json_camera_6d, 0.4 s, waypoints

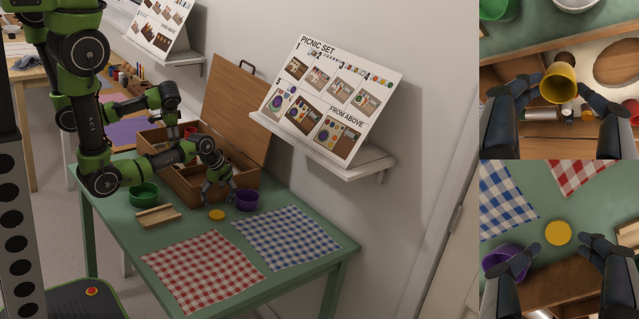R -77 144 1667, -9 87 49, -97 3 -23, 56, tips 0 -36 145, 12 36 147, -12 36 147. L -257 -60 1854, 5 90 43, -27 -40 87, 49, tips 0 33 145, 12 -33 147, -12 -32 146. Base. Camera 1027, 9 -86 -49
{"right": {"position": [-0.077, 0.144, 1.667], "rotation": [0.213, 0.497, -0.841, -0.973, 0.029, -0.229], "gripper": 0.056, "thumb": [0.000, -0.036, 0.145], "index": [0.012, 0.036, 0.147], "middle": [-0.012, 0.036, 0.147]}, "left": {"position": [-0.257, -0.060, 1.854], "rotation": [-0.960, 0.166, -0.226, -0.275, -0.403, 0.873], "gripper": 0.049, "thumb": [0.000, 0.033, 0.145], "index": [0.012, -0.033, 0.147], "middle": [-0.012, -0.032, 0.146]}, "base": [0.000, 0.000, 0.000]}

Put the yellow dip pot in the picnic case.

{"right": {"position": [-0.077, 0.144, 1.667], "rotation": [0.213, 0.497, -0.842, -0.973, 0.029, -0.229], "gripper": 0.056, "thumb": [0.000, -0.037, 0.145], "index": [0.012, 0.037, 0.147], "middle": [-0.012, 0.037, 0.147]}, "left": {"position": [-0.263, -0.018, 1.880], "rotation": [-0.937, 0.199, -0.286, -0.344, -0.401, 0.849], "gripper": 0.034, "thumb": [0.000, 0.022, 0.143], "index": [0.012, -0.024, 0.144], "middle": [-0.012, -0.024, 0.145]}, "base": [0.000, 0.000, 0.000]}
